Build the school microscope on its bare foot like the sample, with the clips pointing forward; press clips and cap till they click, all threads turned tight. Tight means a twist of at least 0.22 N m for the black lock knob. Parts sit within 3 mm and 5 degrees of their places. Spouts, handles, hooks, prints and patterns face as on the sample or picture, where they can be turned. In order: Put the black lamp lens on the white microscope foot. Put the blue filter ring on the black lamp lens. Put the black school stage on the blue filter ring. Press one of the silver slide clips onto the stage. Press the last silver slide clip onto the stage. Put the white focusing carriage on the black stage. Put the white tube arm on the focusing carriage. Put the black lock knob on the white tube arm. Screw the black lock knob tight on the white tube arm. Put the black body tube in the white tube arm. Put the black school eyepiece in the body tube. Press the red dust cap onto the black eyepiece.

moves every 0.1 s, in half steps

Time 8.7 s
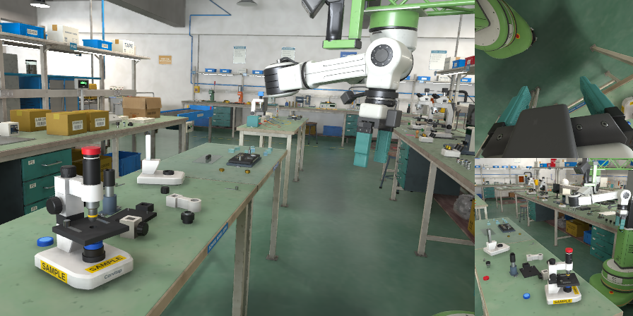C510 R580537462496600500432497427094e535491533

hold
R500494500
R500480500e500482500
R500462500e500464500
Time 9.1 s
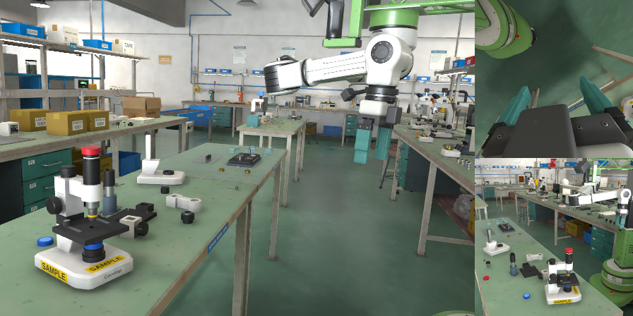C510 R579534462496600500432497427094e534490533

R502450499e500452500
R502448499e500450500
R500452500e500452500
R500462500e501458502
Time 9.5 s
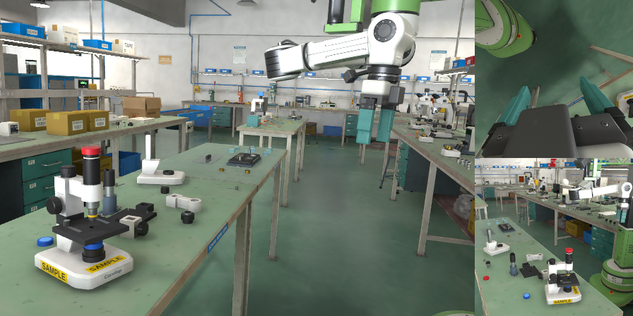C510 R580523462496600500432497427094e534479532

R501480502
hold
hold
hold
hold
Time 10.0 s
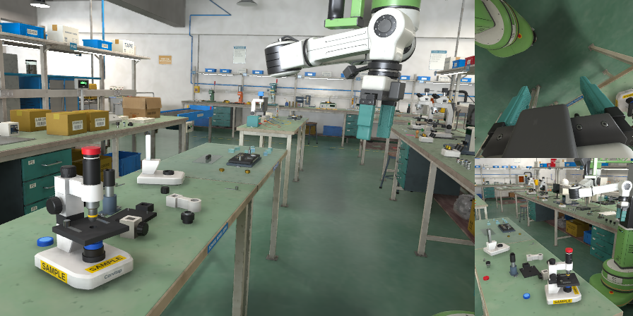C510 R580522462496600500432497427094e534476533

R483504511499508498468e490486524
R464510525497518497500e481474549
R441520541495528497500e479492577
R429528548494534495500e484516593
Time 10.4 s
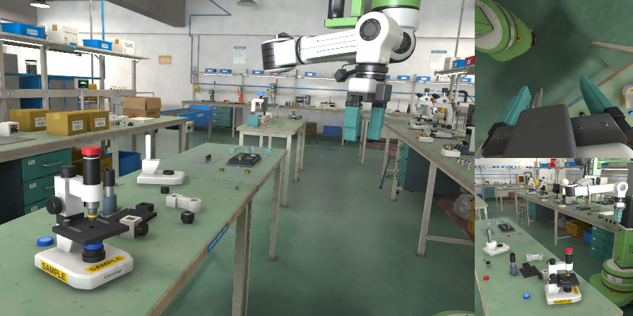C510 R573524467497600499424497435093e532474542

R420532553494536495500
R420534553494536495500
R422536553494538495500
R420538553493538496500
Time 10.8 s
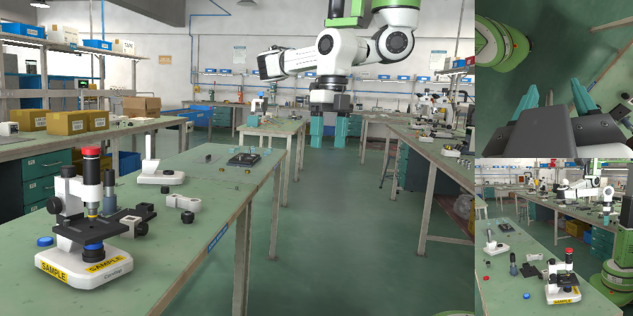C510 R556531478500600495409498458062e531481563

R420540553493538498500e515530592
R420540553493538498500e519528584
R421540551493538498500e523532579
R422542553493538498500
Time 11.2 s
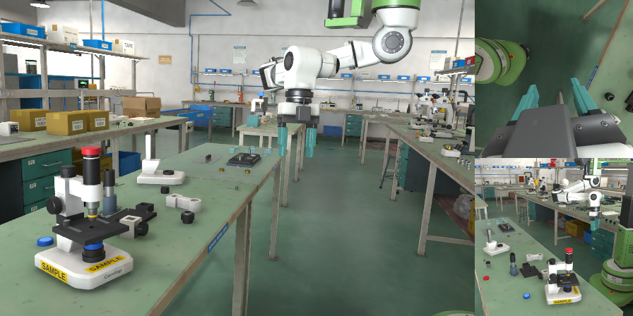C510 R539540489500599489401499484062e535488581

R421542551492538500500e536548564
R421544551492538500500
R421544551492538500500
R421544551492538502500
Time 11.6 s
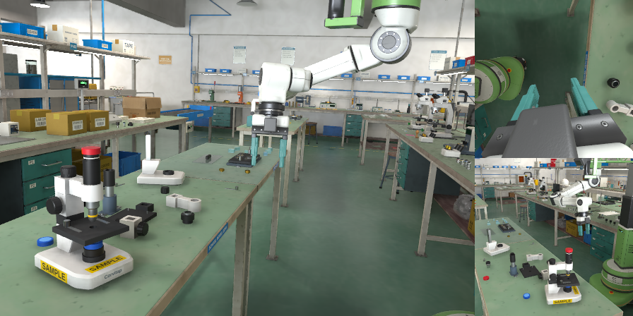C510 R523549500497599484401499512062e542497594

R421546551492538502500
R421546551492538502500e528526531
R425544550492536502500e524522524
R432540545495532504500
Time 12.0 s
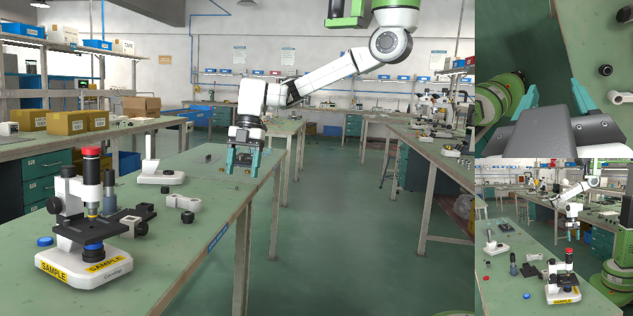C510 R506559511491598480408500539062e548503600

R448532534497526503500
R463520524497518503500
R481508512
R495502504500504500500
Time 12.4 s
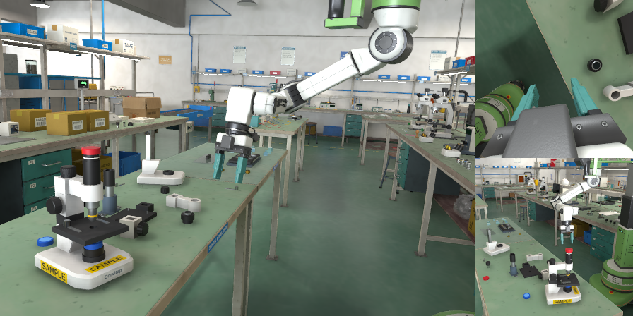C510 R498564516487597479414499551062e551506602

R500500500
R502500499500500500500
hold
R491500505498504501500
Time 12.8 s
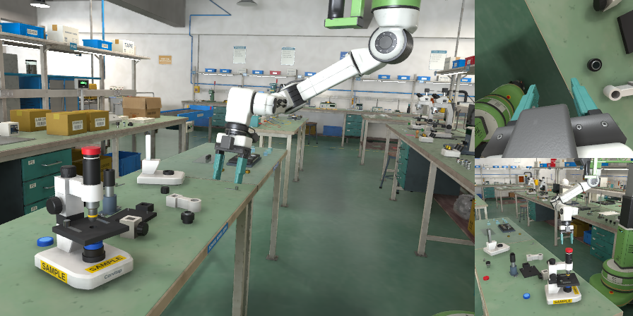C510 R498564516487597479414499551062e551506602

R475506514498510501500
R456518526497518503500
R438534537495526504500e508514500
R429548542495534504500e510518493
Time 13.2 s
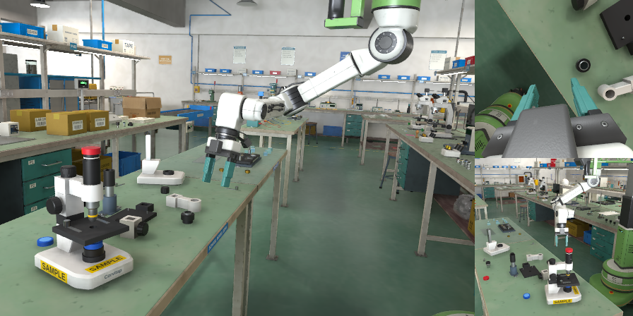C510 R488570523482596479423500564062e552508601

R429558542495536506500e510524484
R434562538495534506500e511528480
R442562536495532506500e510528478
R454554528495526506500
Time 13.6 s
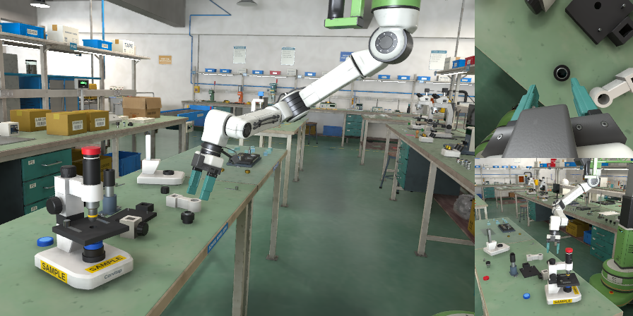C510 R474582531474595481441500580062e554513597

R468540518497520505500
R482524510499512502500
R494510502
R498502501
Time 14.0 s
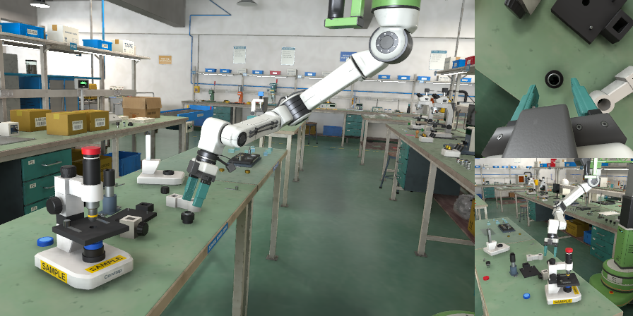C510 R471587532472594482447500585062e555516594

R500500500501500502500
hold
hold
R494512495
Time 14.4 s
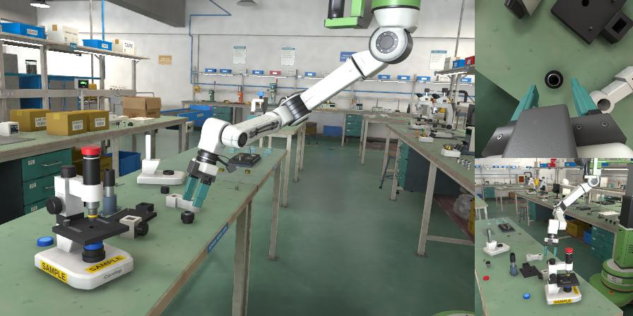C510 R471587532471594482447500585062e555516594

R489526493
R489538491
R489540491500500500474
R491534492
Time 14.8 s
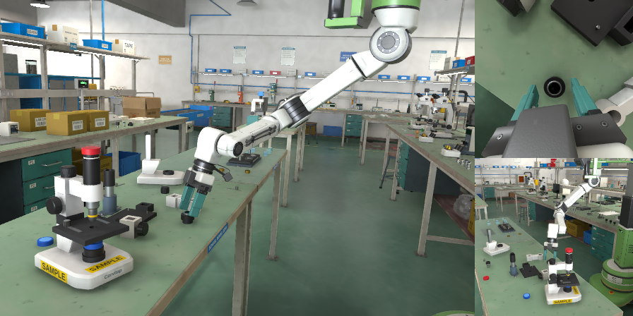C510 R469595531471594482447500585062e554517589

R493524496
R496512499
hold
R500500500
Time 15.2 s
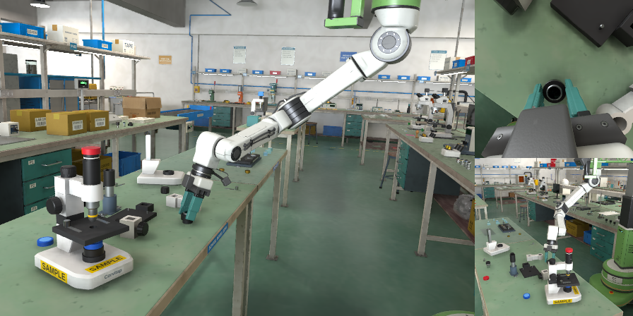C510 R468598530471594482447500584041e553518586

hold
hold
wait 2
R500472500e494488514
R500442500e493478527
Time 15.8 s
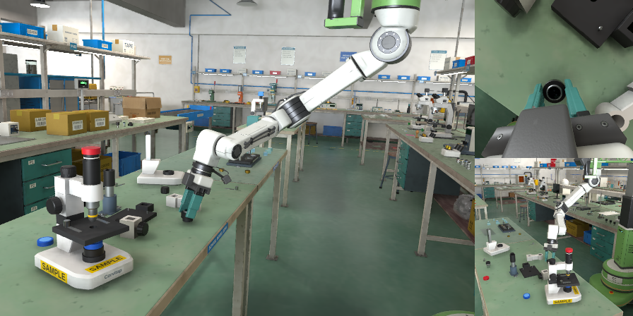C510 R468594530471594482447500585041e553517587

R500414500e492472536
R501404498e489470534
R500416500e490472528
R500440500e493478517
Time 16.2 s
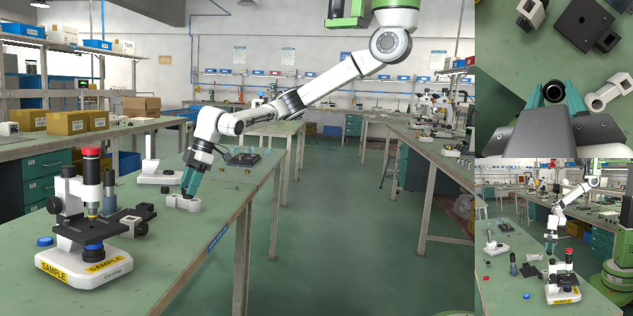C510 R468577530471594482447500585041e551511594

R500470500
R500488500
hold
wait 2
B503500501
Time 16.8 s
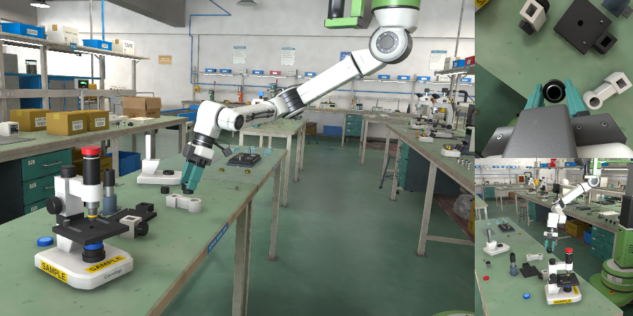C510 R468574530471594482447500585041e551510595

B507500503
B510500505
B513500507
B516500508
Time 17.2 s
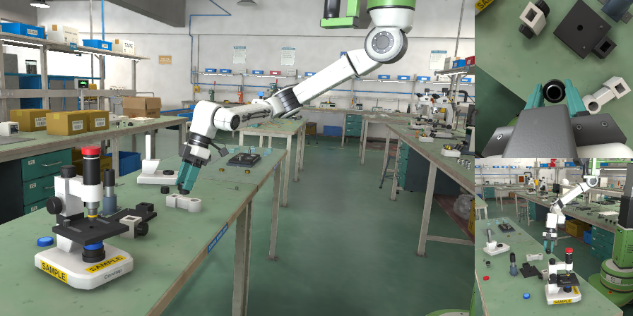C510 R464574529471594481445500584040e546510596

B519499509
B522499510
B525500512
B527500514
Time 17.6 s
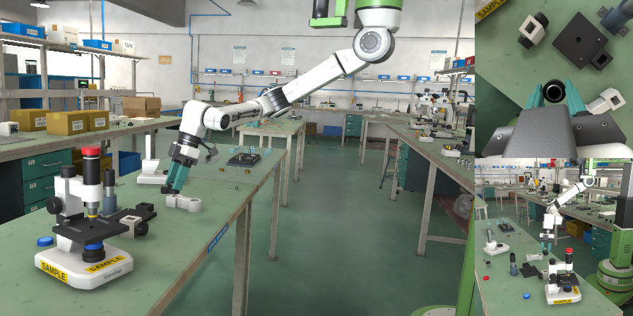C510 R456574528472594481443500582040e536510597

B530500515
B532500515
B534500516
B535500517
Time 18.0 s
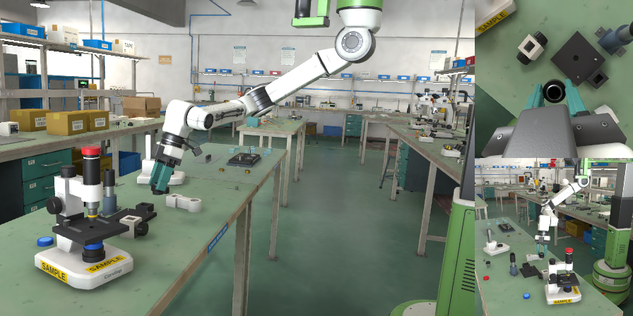C510 R444574525473594479439500579040e521510597

B537499518
B538499518
B539500519
B540500519
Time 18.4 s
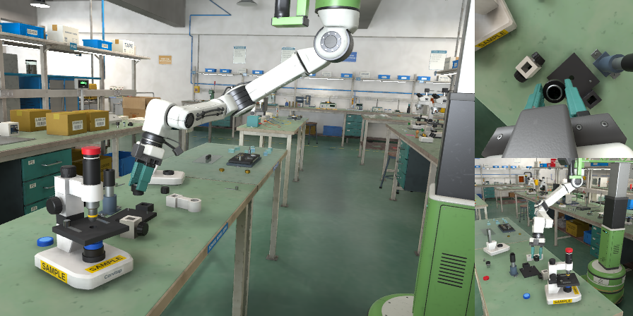C510 R430574521474594478435500576040e503510597

B540500519
B540500519
B539500520
B539500519
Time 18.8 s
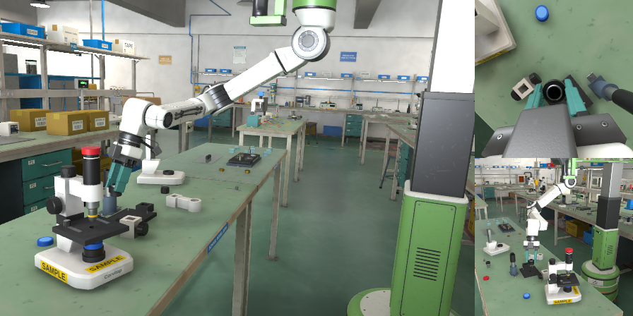C510 R416574515475594476430500572040e483510596

B538500518
B537500518
B536500518
B534499517
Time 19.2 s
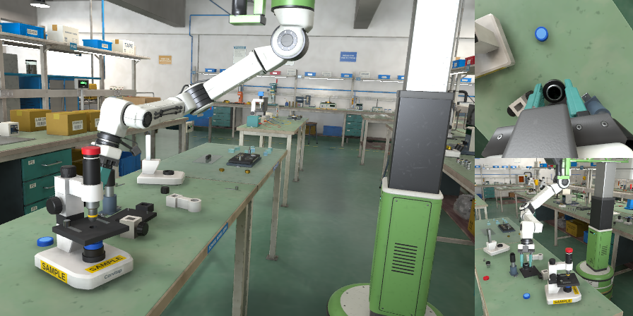C510 R403574509477594475426500568040e465510594

B532499515
B530500514
B528500514
B526500513
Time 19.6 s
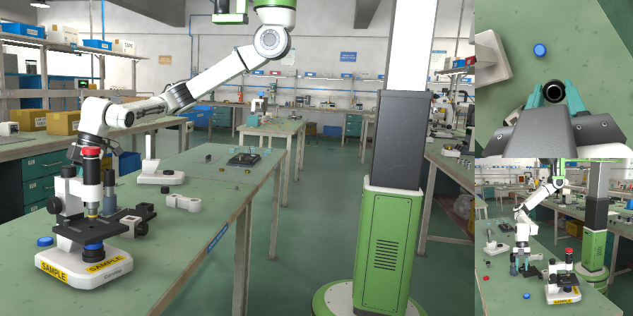C510 R392574504478594474423500564040e451510591

B523500511
B520500509
B517499508
B513499507
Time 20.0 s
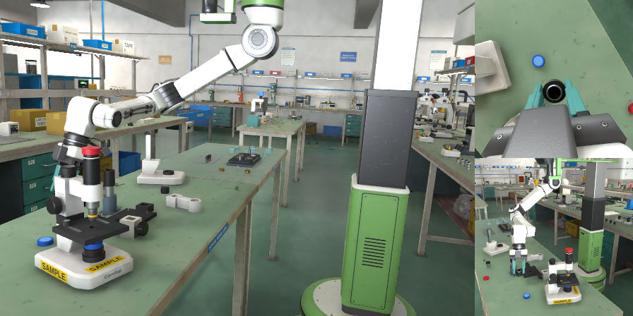C510 R385574500479594473421500562040e441510589

B510500505
B507500503
B504500502
hold
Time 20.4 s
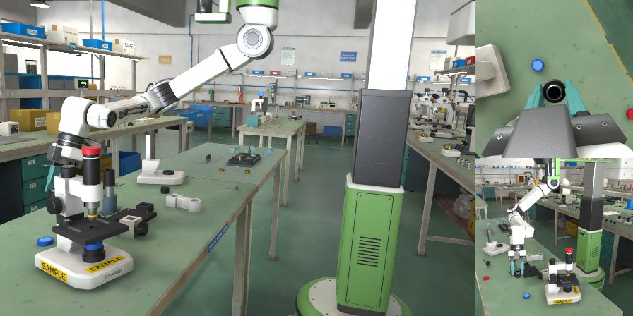C510 R383574499479594473421500561040e438510588

hold
hold
R504476507500504500500
R511452517500510500500
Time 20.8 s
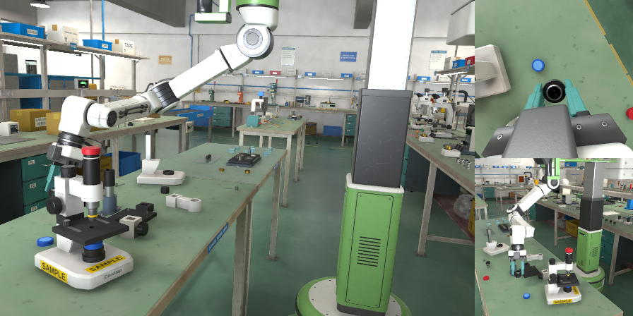C510 R383573499479594473421500562040e438510589

R523436541500516500500
R535436562500518500500e512502569
R545444581500520500500e523508583
R548458590502522499500e533514584
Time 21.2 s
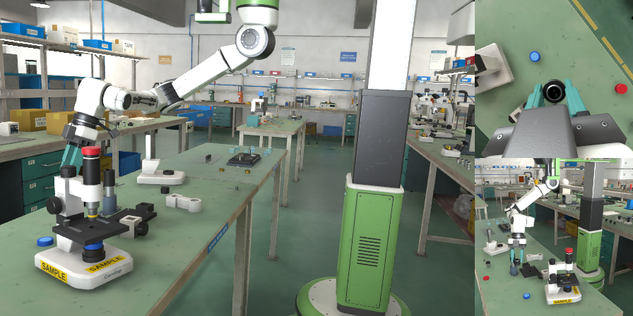C510 R390560511475594476430500571040e441510603

R550470596501522498500e544518583
R549478600499522498500e552520583
R547486601499522498500e559522580
R547492603502520499500e565522577
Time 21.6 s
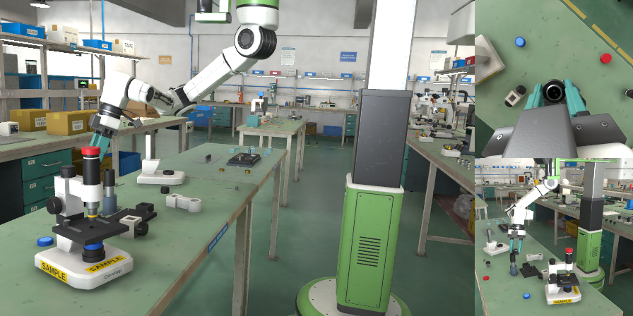C510 R400555531472594479442500581040e452515620

R545498603502520499500e570520575
R544502604502522499500e576518573
R542506606501522498500e581514570
R542510606499520498500e589510567
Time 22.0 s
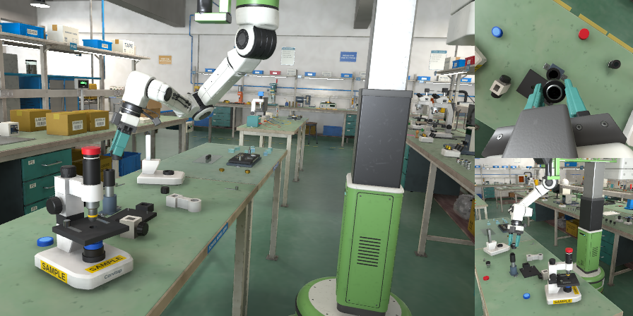C510 R409555553469594484455500589040e467518635

R540514607499522498500e592506564
R538516606502522499500e594502557
R536518606502522499500e597496552
R534520607500520500500
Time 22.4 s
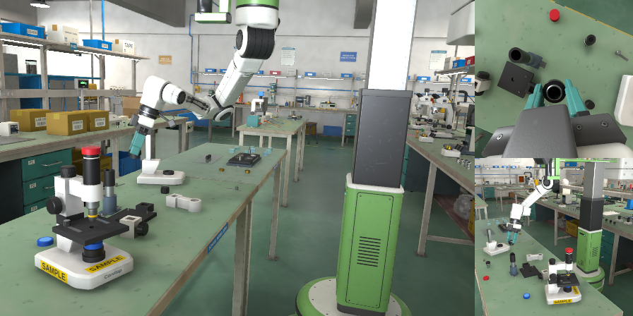C510 R417558575467594489469500595040e488519647

R532522605500520500500
R530522606502522499500
R530524606501522498500
R530528606499522498500
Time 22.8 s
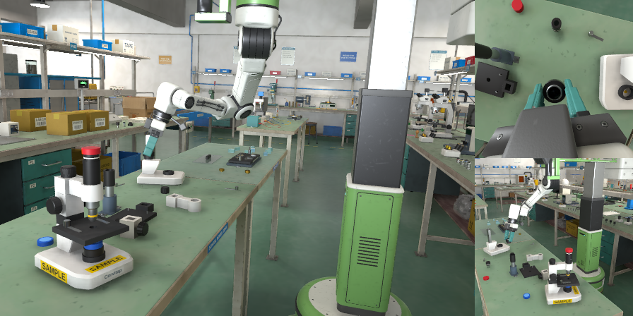C510 R424563597466594495484500599040e509517655

R525530605500520500500e585480518
R523532606500520500500e575478515
R521532604500520500500
R519534605500522500500
